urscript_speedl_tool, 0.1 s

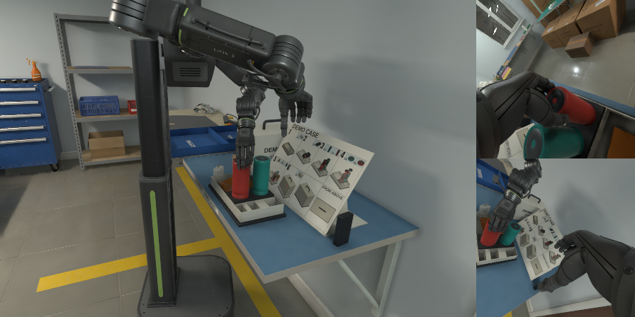R 132 175 699, 9 98 18, 45 -20 87, 72, tips 12 -3 105, 17 81 105, 3 81 105, -10 81 102, -23 82 89. L 23 372 940, 5 100 -2, 11 2 99, 52, tips 13 -12 104, 17 -77 107, 2 -76 105, -11 -70 102, -23 -73 91. Base. Camera 1357, 1 36 93, 100 -3 0

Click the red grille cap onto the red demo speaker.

speedl(in_tool([0.000, 0.000, 0.000, 0.00, 0.00, 0.00]), a=5) # right
rq_move(29) # right
set_thumb([0.000, 0.000, 0.000]) # right
set_index([0.000, 0.000, 0.000]) # right
set_middle([0.000, 0.000, 0.000]) # right
set_ring([0.000, 0.000, 0.000]) # right
set_little([0.000, 0.000, 0.000]) # right
speedl(in_tool([-0.001, 0.003, 0.004, 0.00, 0.00, 0.00]), a=5) # left
rq_move(138) # left
set_thumb([0.000, 0.000, 0.000]) # left
set_index([0.000, 0.000, 0.000]) # left
set_middle([0.000, 0.000, 0.000]) # left
set_ring([-0.002, -0.017, 0.002]) # left
set_little([0.000, 0.000, 0.000]) # left
set_base([0.000, 0.000, 0.00])
